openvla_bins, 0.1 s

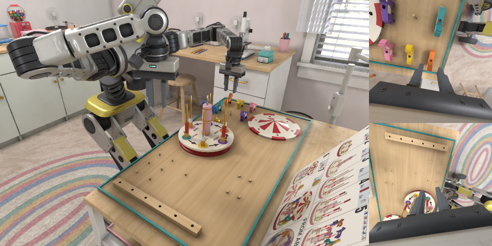R -73 -58 678, -1 87 50, -98 -11 18, 26. L 217 -160 1172, 0 87 50, -80 -30 52, 34. Base. Camera 527, 0 -87 -50

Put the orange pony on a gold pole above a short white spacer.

128 128 128 128 128 128 61 128 127 128 128 127 128 80 128 128 128
